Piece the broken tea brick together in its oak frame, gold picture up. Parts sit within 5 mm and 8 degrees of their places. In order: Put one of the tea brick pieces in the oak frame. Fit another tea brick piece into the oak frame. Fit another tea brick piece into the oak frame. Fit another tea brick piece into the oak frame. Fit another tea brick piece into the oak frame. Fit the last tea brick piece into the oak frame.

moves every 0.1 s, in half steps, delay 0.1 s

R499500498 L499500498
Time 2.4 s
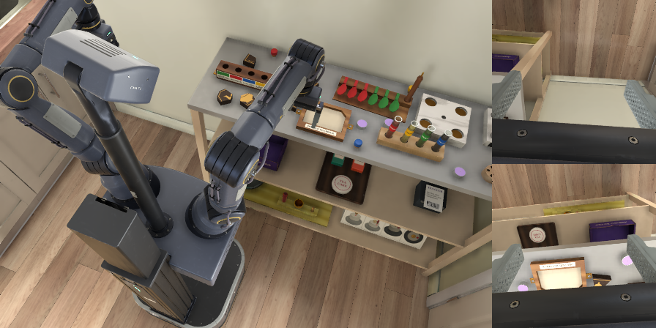C559 R532708414500600500407500537110e490656348 L386707472500600500407500537110e360660399

B503497500
L499498498 B509489500
B519478500
B528468500
R510502502 B535460500
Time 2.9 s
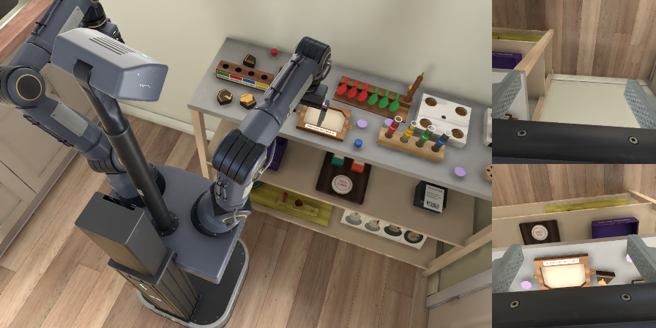C559 R539708416500600500407500537110e496656350 L392707474500600500407500537110e365660401

B538456500
B541453500
B541453500
B537457500
B531464500
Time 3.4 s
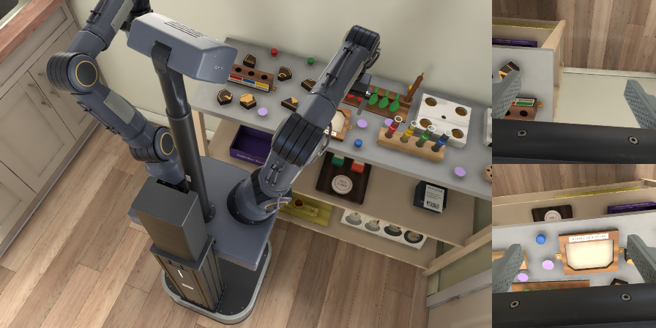C559 R569708427500600500407500537110e525656360 L423707485500600500407500537110e394660411

B524473500
B516482500
hold
hold
hold
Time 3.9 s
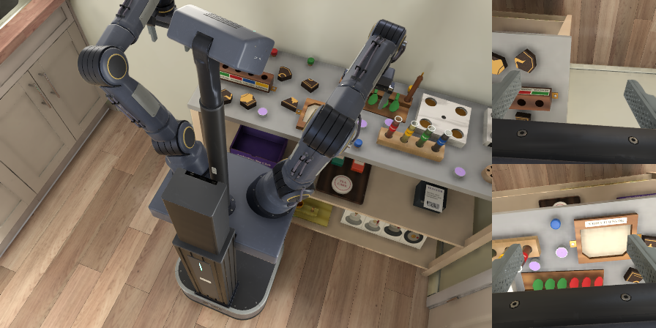C559 R583708431499600500407500537110e540656366 L437707489500600500407500537110e410660416

hold
hold
hold
hold
hold
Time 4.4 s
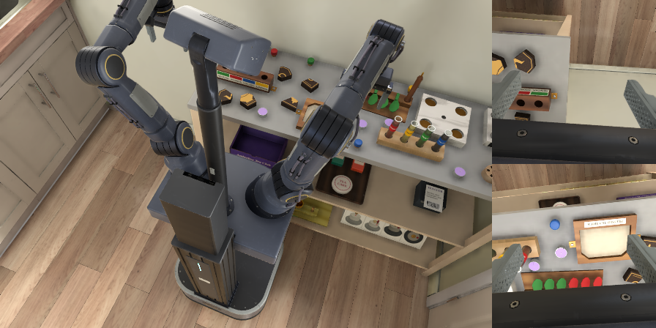C559 R582708431500600500407500537110e540656366 L436707489500600500407500537110e410660417

R497506508500500500460
R496516522502502499460
R492530547502504499460
R487542567500508500500
R483556585500514500463
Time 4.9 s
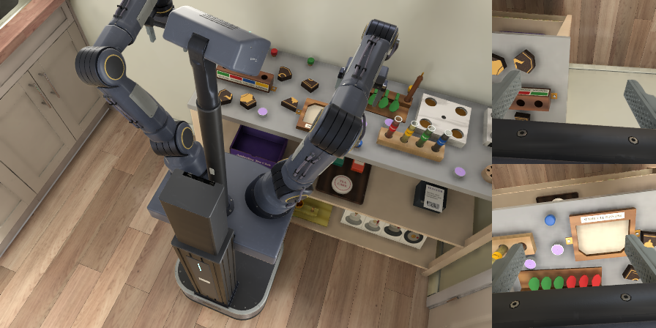C559 R581712438500600500408500539099e545657367 L436707489500600500407500537110e410660417

R481566599503520501500
R480568602503522501500
R478570606501522502500
R476570607500524500500
R477568604502524499500
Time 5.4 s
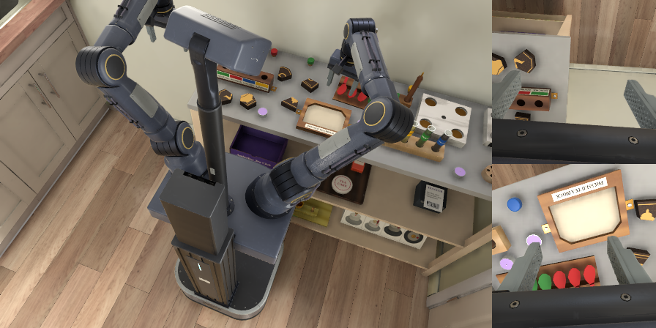C559 R576730465499600500416500555069e580669384 L436707489500600500407500537110e410660417

R479570603502522499500
R480570602502522499500
R482572601502522499500e506558607
R481572599502522499500e497560605
R482572597502522499500e487562601
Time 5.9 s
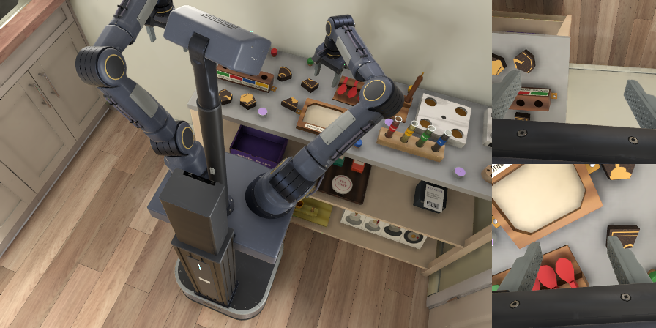C559 R571749492500600500429500570069e588684414 L436707489500600500407500537110e410660416

R482574597502522499500
R486570586502518499500
R489560571502512499500
R496544545502508499500
R499528521
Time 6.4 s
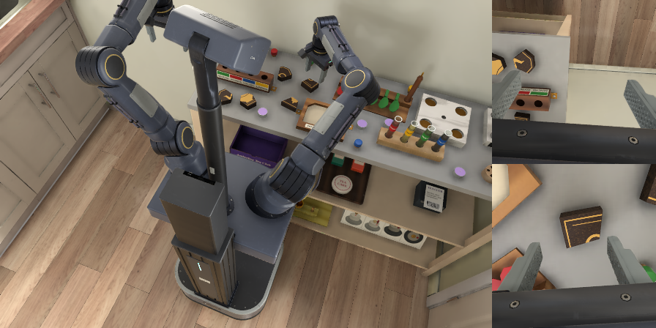C559 R566767515500600500441500580069e582700437 L436707490500600500407500537110e410660416

R501514506
hold
R502498499
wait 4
R500496496
hold
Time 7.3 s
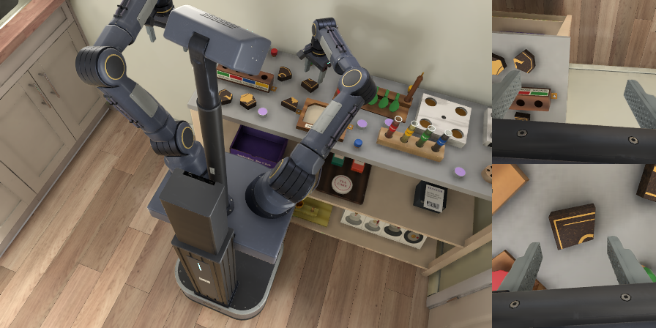C559 R567770517500600500441500581069e581702440 L436707489500600500407500537110e410660416

hold
hold
R502510499
R502522499500498500500
R501536497
R499542498
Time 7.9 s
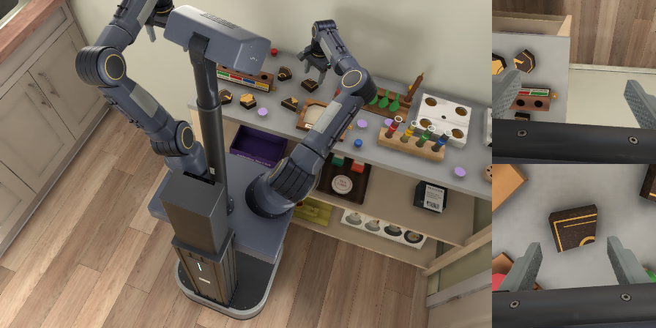C559 R567773517500600500441500581069e581703440 L436707489500600500407500537110e410660416

R499536498
R501526497
R501512497
hold
hold
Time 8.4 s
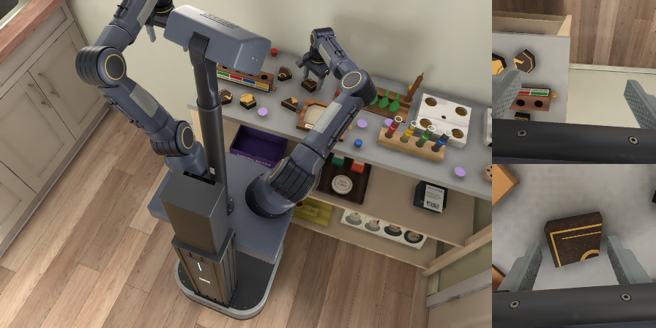C559 R567780517500600500441500581069e582706441 L436707489500600500407500537110e410660416

R499498498500500500478
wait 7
R501498497500500500494
hold
hold
R501486497e504504498
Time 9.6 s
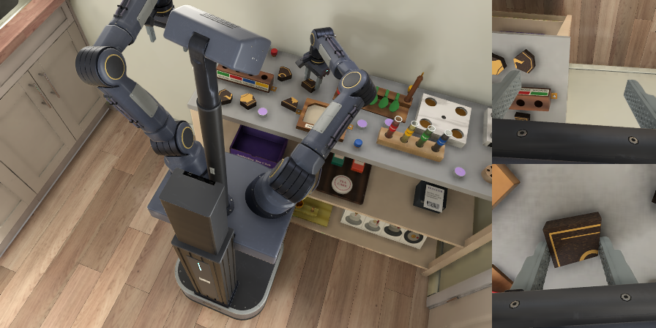C559 R567780517500600500441500581051e582706441 L436707489500600500407500537110e410660416

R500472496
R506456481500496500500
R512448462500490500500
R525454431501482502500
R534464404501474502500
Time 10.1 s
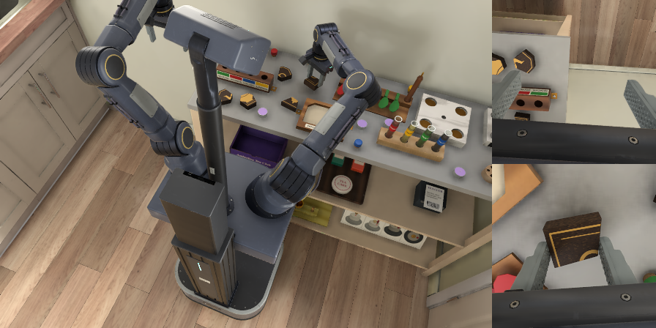C559 R569771511500600500437500578051e584702437 L436707490500600500407500537110e410660416

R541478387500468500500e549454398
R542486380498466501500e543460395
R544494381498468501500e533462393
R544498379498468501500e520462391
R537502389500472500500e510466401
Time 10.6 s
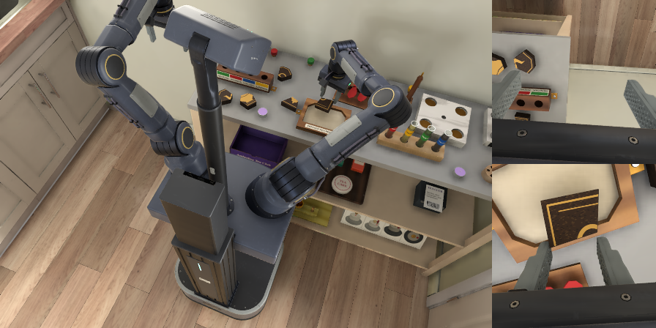C559 R579767482500600501418500557046e595689410 L436707489500600500407500537110e410660416

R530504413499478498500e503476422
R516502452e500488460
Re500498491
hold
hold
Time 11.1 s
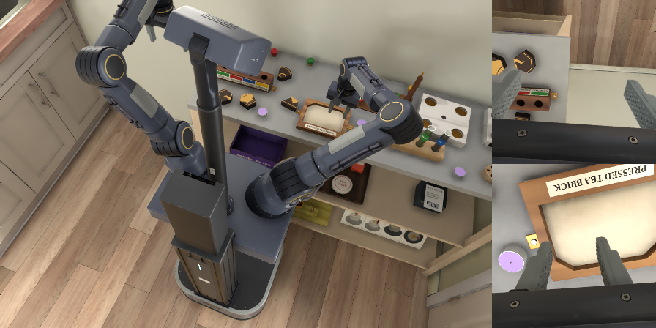C559 R584768467500600500411500546046e595684394 L436707489500600500407500537110e410660417

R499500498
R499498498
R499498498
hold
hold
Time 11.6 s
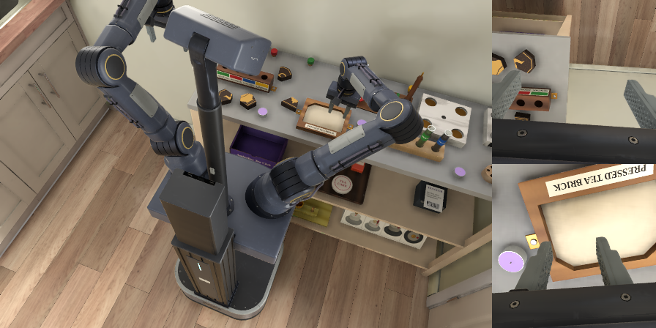C559 R584768467500600500411500546046e595684394 L436707489500600500407500537110e410660417

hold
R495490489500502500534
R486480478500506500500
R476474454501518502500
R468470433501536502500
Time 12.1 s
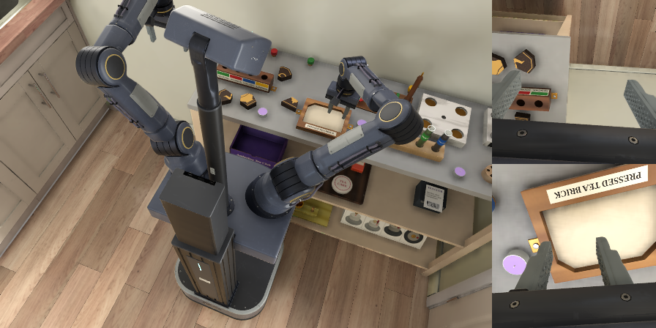C559 R582765464500600500413500549046e594682392 L436707489500600500407500537110e410660417

R465468414500556500500
R466468407500568500500
R475470403500578500500
R485472404498582501500
R501474410498582501500
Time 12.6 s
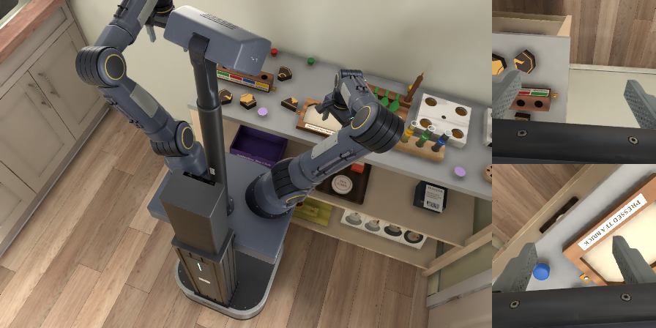C559 R575758441501600500454500589080e571664374 L436707489500600500407500537110e410660417

R513474415500582500500e348464479
R528474418500584500500e367478494
R541474423501584502500
R555474431501582502500
R568476436498580501500
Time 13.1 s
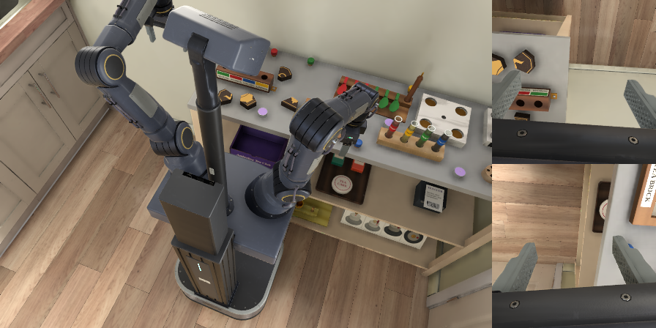C559 R580751421500600501527499596080e535656369 L435707489500600500407500537110e410660417

R580478441498578501500
R586480449500572500500
R589482459499560498500
R584484466497544499500
R565488478500526500500
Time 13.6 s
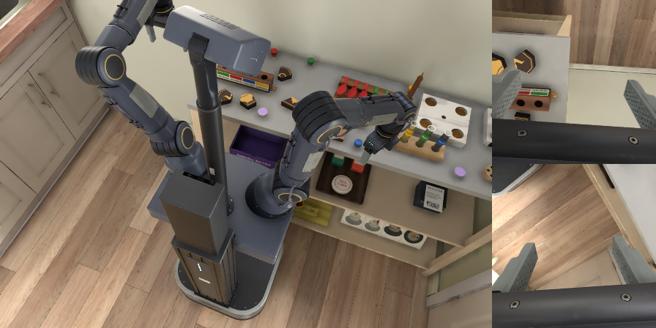C559 R602746407500600500579500561080e537655374 L436707489500600500407500537110e410660417

R540494486500510500500
R519496493
R505498497
hold
hold
hold
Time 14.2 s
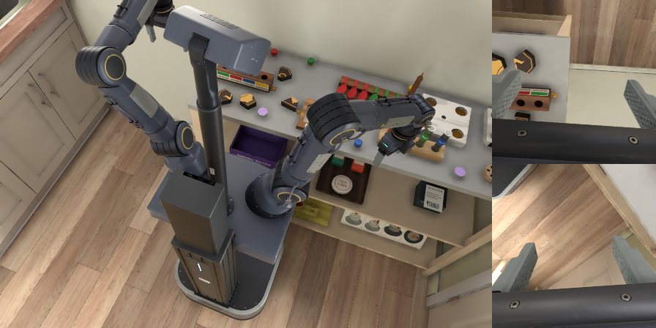C559 R609745405500600500584500555080e544656374 L436707489500600500407500537110e410660417

hold
R496500502
hold
hold
hold
R500506491499492498530
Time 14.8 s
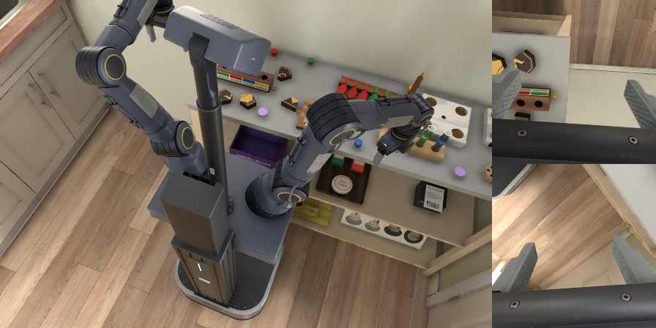C559 R609745405500600500584500555080e544656374 L436707489500600500407500537110e410660417

R502516481499480498500
R503532467496462497500
R507544456495448496500
R507556444495432494500
R508562437496424493500
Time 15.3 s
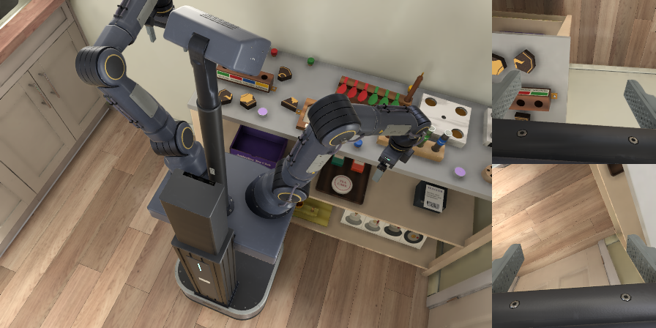C559 R610752398503600498563500578110e545656373 L436707489500600500407500537110e410660417

R508566433496420493500
R509568430497418490500
R510566432497418490500
R509566435500418491500
R508562437500422491500
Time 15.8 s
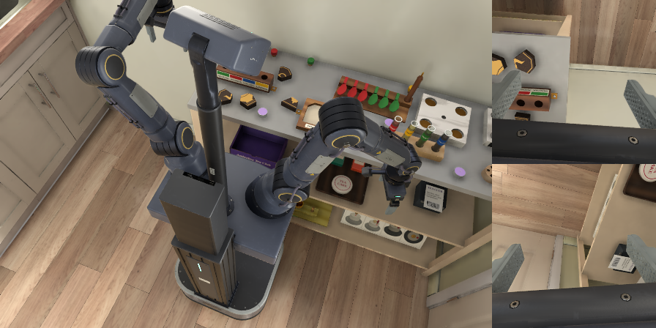C559 R612770380511599501495499600110e550657372 L436707489500600500407500537110e410660417

R507556443500430491500
R507552447501434493500
R506552450502436495500
R508550449504436494500e559528474
R508554446504432494500e559534456
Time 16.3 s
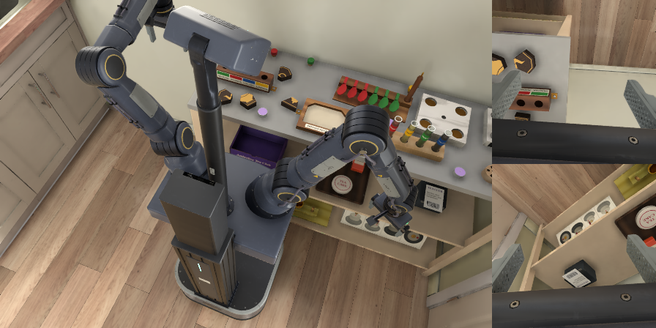C559 R614785366513598511438499579110e563661370 L436707489500600500407500537110e410660417

R507560438506424495500e563546439
R507564436506420495500e562556428
R507564436507420496500e554562421
R507566436507418496500e547570415
R506570434508416498500
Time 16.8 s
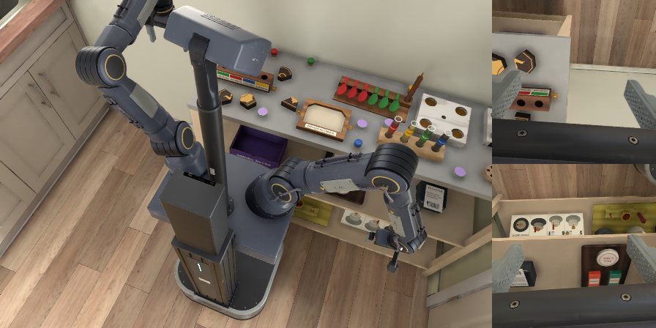C559 R616802350505597524402499521110e579674354 L436707489500600500407500537110e410660417

R507566436508420498500
R507566436507420501500
R507562438505424502500
R505552448505434502500
R504540460504450503500
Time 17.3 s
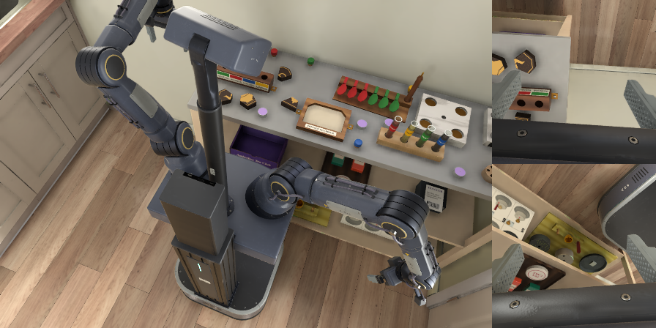C559 R618819334485595528412500452110e589695336 L436706489500600500407500537110e410660417

R502526474501466502500
R500514487500482500500
hold
hold
hold
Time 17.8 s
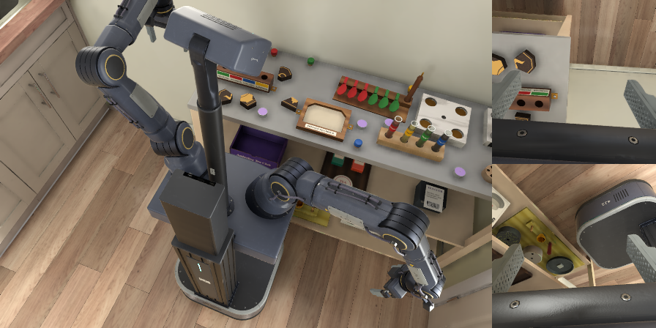C559 R619824329478594526425500434110e592704332 L436706489500600500407500537110e410660417

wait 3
R501498502
hold
hold
R498498501
hold
R497500499501502502500 L496500502500498500500
R496510500504504503500 L488500504500488500500
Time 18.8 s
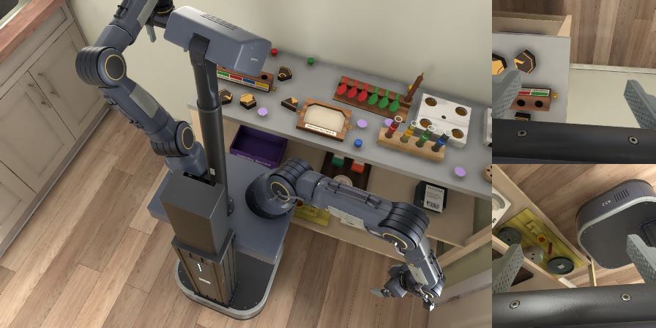C559 R619824329478594526425500434110e592704332 L436706489500600500407500537110e410660417

R491524500507510505500 L478502505500476500500
R485544501514520511500 L462504506500458500500
R479562499521530514500 L450506508500440500500
R475578499526536516500 L439506509500426500500
R472588498531540516500 L434506507500416500500
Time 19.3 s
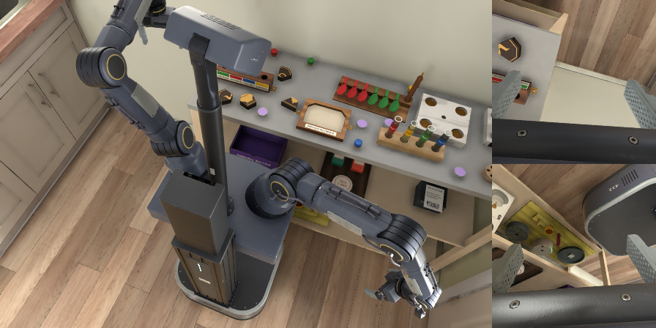C559 R616833329476589538416500445110e592715326 L429707490500600500400500509110e410660416

R473590500532540515500 L432506503500414500500
R473588500531540513500 L431508502500412500500
R478578500529536508500 L434508498500412500500
R479568499525532505500 L435508495500410500500
R487544500517522503500 L437506492501414502500
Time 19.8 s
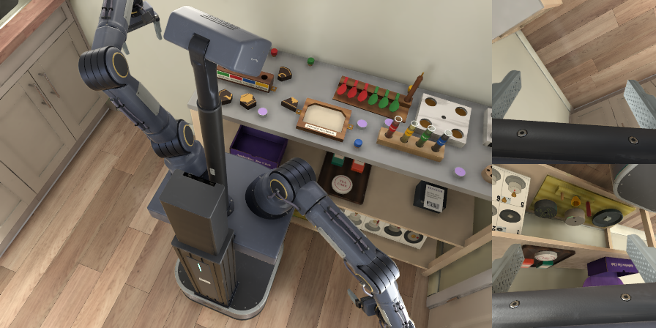C559 R610856329485571569402500478110e584749315 L412709491500600500424500435110e412659414

R492526502510512502500 L437508487501412502500
R497510499 L440508484500414500500
R498504501500502500500 L439508482500412500500
L443506480500414500500
R500498500500500500500 L442506474500410500500
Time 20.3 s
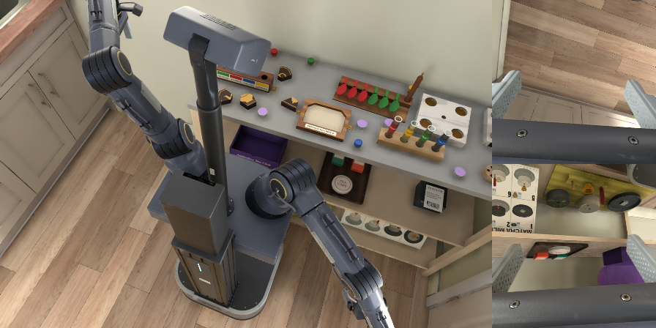C559 R608863329492564576401500489110e580761315 L396711488500600500494500400110e415658412

L444508470500412500500
L445508467500412500500
L448508464498412501500
L448506459498412501500
L449506457500410500500
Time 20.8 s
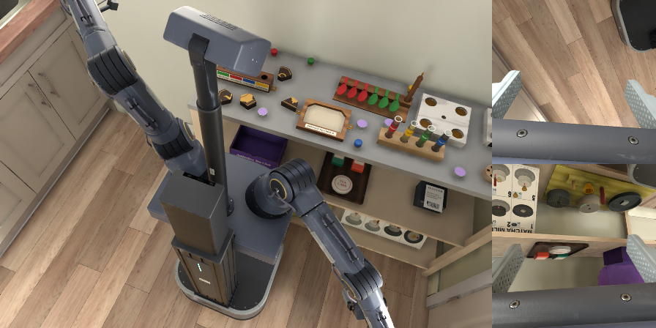C559 R608863329492564576401500489110e580761315 L381713479500600500568500427110e419657411

L453506457500416500500
L457508459500424500500
L464506465500438500500
L476504474500456500500
L486502485498472501500
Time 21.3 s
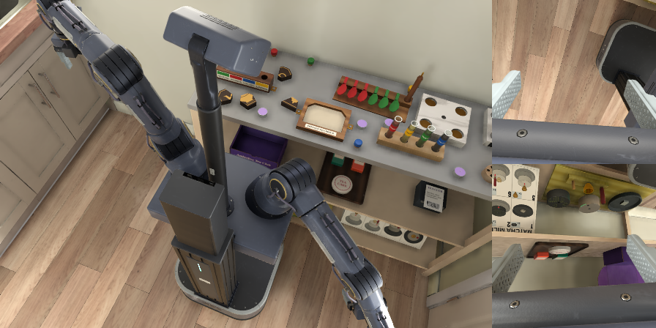C559 R608863329492564576401500489110e580761315 L369714469501600500599499489110e422657411

L495502494498488501500
L497500499
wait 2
L499500503500500500500
hold
R498502501 L499504503
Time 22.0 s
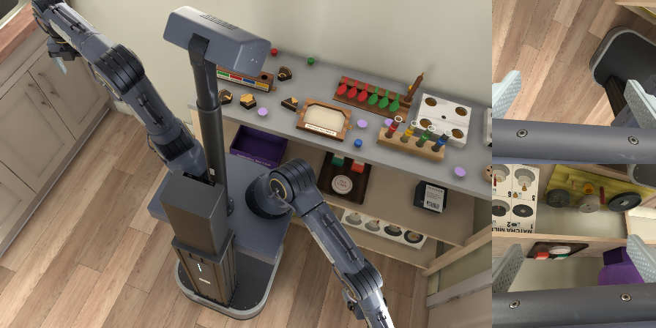C559 R608863329492564576401500489110e580761315 L367714466500600500600500502110e423657412

R498506501e500506500 L501508502e503508501
R501512502e500514500 L500514500e503516501
R501520502e500520500 L500520500e500524500
R500526500e500526500 L499528503e500528500
R500532500e500534500 L499534503e500534500
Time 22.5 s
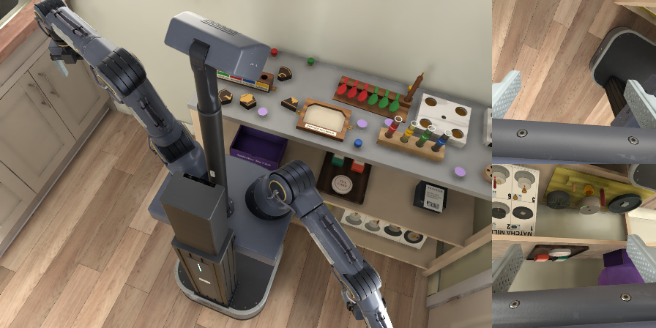C559 R608866329492564576401500489110e580764315 L368718466500600500600500502110e423659412

R500538500e500540500 L499540503e500540500
R498544501e500546500 L498546501e500542500
R498550501e499552503 L498552501e500542500
R501550502e500554504 L501550502e500542500
R501546502e499548503 L501546502e500542500
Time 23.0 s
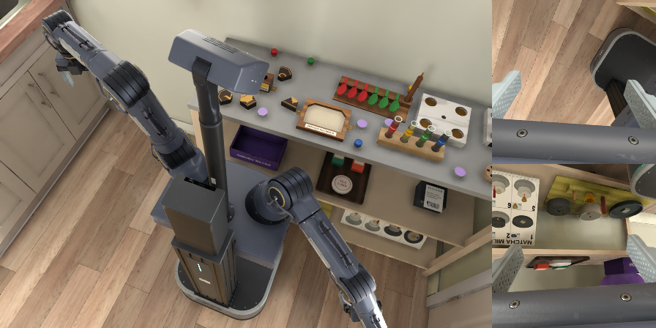C559 R608878329492564576401500489110e580775315 L367730466500600500600500502110e423670412

R498544501e500544500 L499544503e500544500
R500538500e499538498 L498540501e500542500
R500538500e500540500 L498540501e500542500
R500540500e500542500 L498542501e500542500
R500544500e500544500 L499544503e500542500
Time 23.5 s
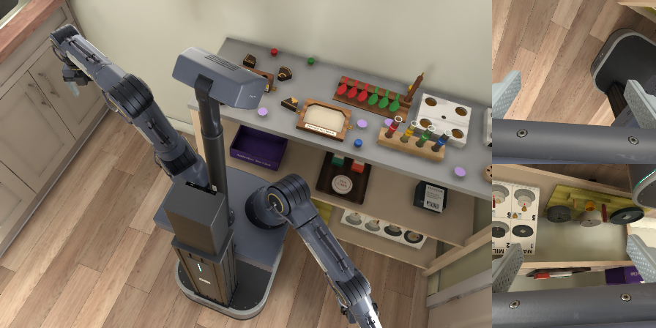C559 R608889329492564576401500489110e580787315 L367741466500600500600500502110e423681412

R500542500e500542500 L499544503e500544500
R501540502e500540500 L499542503e500542500
R498540501e500540500 L500542500e500542500
R498542501e500542500 L500542500e502542499
R500542500e500542500 L499542503e500542500
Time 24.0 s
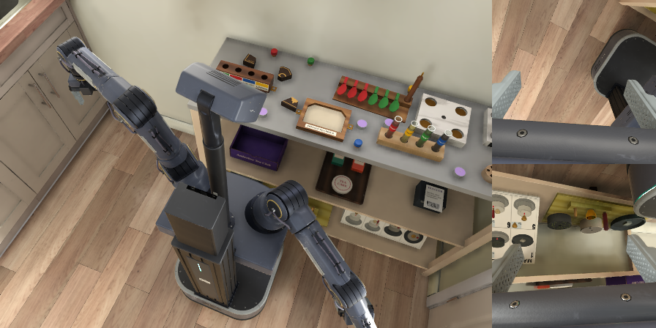C559 R608901329492564576401500489110e580799315 L367753466500600500600500502110e423692412

R500542500e500544500 L499542503e500544500
R501540502e500542500 L498542501e499544498
R500538500e500538500 L500540500e499542498
R500544500e500544500 L501546502e500542500
R498542501e500544500 L499544503e500542500
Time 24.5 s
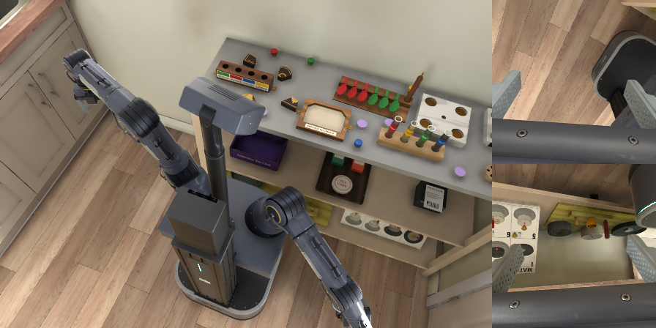C559 R608912329492564576401500489110e580810315 L368764466500600500600500502110e423703412

R499542503e500542500 L498542501e500542500
R500540500e500540500 L498540501e500542500
R500540500e500540500 L500540500e502542499
R500538500e500540500 L501540502e500542500
R500540500e500542500 L499542503e500540500
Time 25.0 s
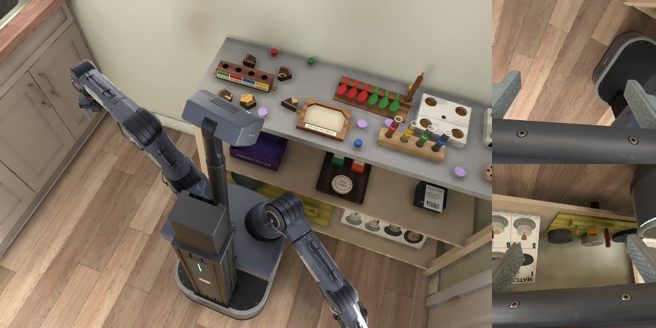C559 R608923329492564576401500489110e580821315 L368775466500600500600500502110e423714412

R500540500e500542500 L499542503e500540500
R499540503e500540500 L498540501e500540500
R501538502e500538500 L500540500e500542500
R500538500e500540500 L498540501e500542500
R499540498e500542500 L499542503e500542500
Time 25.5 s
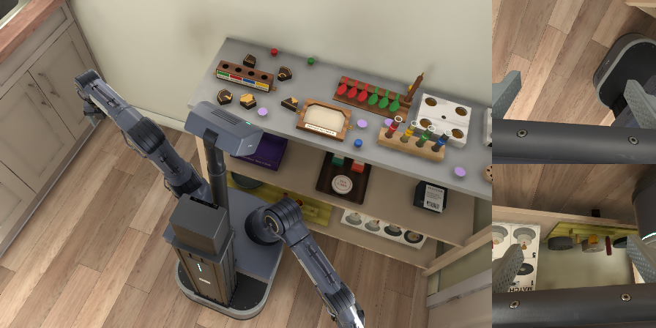C559 R608934329492564576401500489110e580832315 L367786466500600500600500502110e423725412

R500542500e500542500 L499542503e500542500
R500544500e500544500 L500544500e502542499
R500542500e500542500 L500542500e502542499
R498540501e500542500 L500542500e500542500
R501540502e500540500 L499542503e500542500
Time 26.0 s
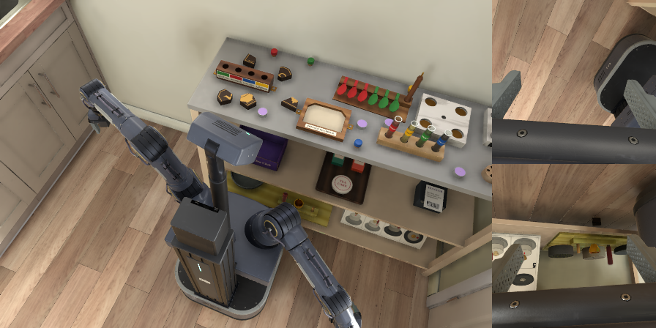C559 R608945329492564576401500489110e580843315 L367797466500600500600500502110e423736412

R500542500e500542500 L499544503e500542500
R500540500e500540500 L499540503e500542500
R500542500e500542500 L500544500e500544500
R500540500e499540498 L500542500e502544499
R500536500e501534497 L500538500e500544500
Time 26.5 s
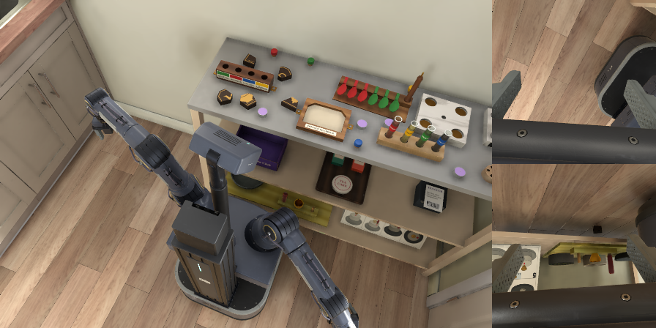C559 R608956329492564576401500489110e580854315 L367808466500600500600500502110e423747412

R500528500e502526495 L498528501e500540500
R500522500e501520497 L498522501e500530500
R500514500e499514498 L501516502e500518500
R500508500 L501510502e500508500
hold
